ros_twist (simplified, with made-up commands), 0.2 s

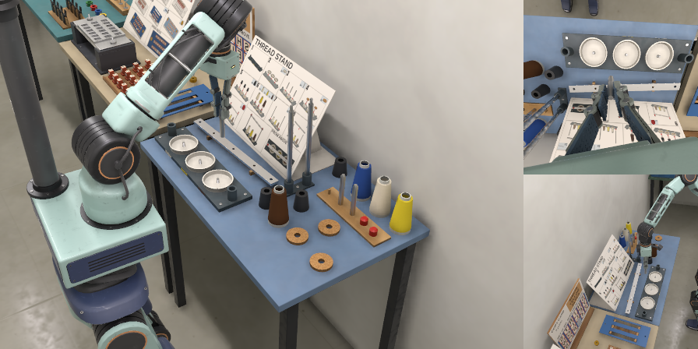R 440 340 211, -1 -1 -100, -37 93 0, 13. Base. Camera -187 -1024 1151, 38 69 -62, 87 -49 0

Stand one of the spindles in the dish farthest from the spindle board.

twist: {linear: {x: -0.071, y: 0.199, z: -0.093}, angular: {x: 0.00, y: 0.00, z: 1.20}}
gripper: {position: 0.000}
cmd_vel: {linear: {x: 0.000, y: 0.000}, angular: {z: 0.00}}
